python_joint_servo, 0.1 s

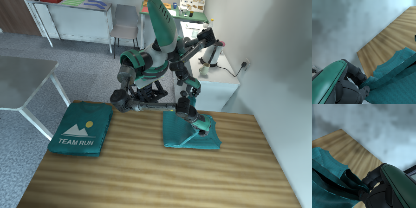R joints 98 48 -59 79 95 -75 -19, 637 -204 227, 7 8 -99, 66 75 11, 0, tips 17 46 121, 21 60 126, 3 57 125, -12 52 122, -27 54 110. L joints 143 1 -103 94 94 -105 125, 469 -47 229, 11 9 -99, -73 -67 -14, 0, tips 17 -46 121, 21 -60 126, 4 -58 125, -13 -53 122, -27 -55 110. Torso joints 164. Base. Camera 727 -649 829, -43 48 -76, 66 75 10
right.servo_j([1.719, 0.832, -1.031, 1.373, 1.664, -1.314, -0.333])
right.gripper.move(0.000)
right.move_thumb(0.017, 0.046, 0.121)
right.move_index(0.021, 0.060, 0.126)
right.move_middle(0.003, 0.057, 0.125)
right.move_ring(-0.012, 0.052, 0.122)
right.move_little(-0.027, 0.054, 0.110)
left.servo_j([2.500, 0.018, -1.798, 1.636, 1.633, -1.838, 2.182])
left.gripper.move(0.000)
left.move_thumb(0.017, -0.046, 0.121)
left.move_index(0.021, -0.060, 0.126)
left.move_middle(0.004, -0.058, 0.125)
left.move_ring(-0.013, -0.053, 0.122)
left.move_little(-0.027, -0.055, 0.110)
torso.move(0.164)
base.move(0.000, 0.000, 0.000)

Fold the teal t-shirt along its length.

right.servo_j([1.719, 0.834, -1.030, 1.375, 1.665, -1.314, -0.333])
right.move_thumb(0.019, 0.066, 0.111)
right.move_index(0.020, 0.041, 0.118)
right.move_middle(0.004, 0.049, 0.121)
right.move_little(-0.027, 0.055, 0.110)
left.servo_j([2.501, 0.017, -1.798, 1.636, 1.633, -1.839, 2.182])
left.move_thumb(0.019, -0.066, 0.111)
left.move_index(0.020, -0.042, 0.119)
left.move_middle(0.004, -0.049, 0.121)
